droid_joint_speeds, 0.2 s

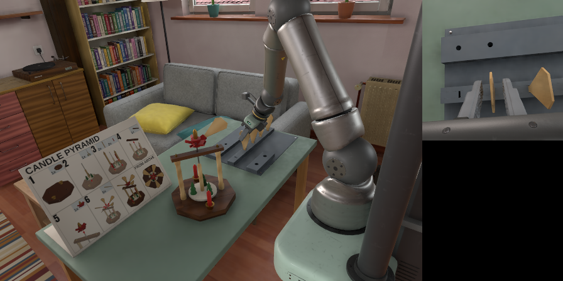R joints 15 29 -25 124 87 31 -114, 486 -236 78, 52 4 -85, 1 -100 -4, 28. Torso joints 479. Base. Camera -90 644 642, 57 -67 -48, -78 -62 -7

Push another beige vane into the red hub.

[0.00, 0.00, 0.00, 0.00, 0.00, 0.00, 0.00, 0.95, 0.000, 0.000, 0.000, 0.00]
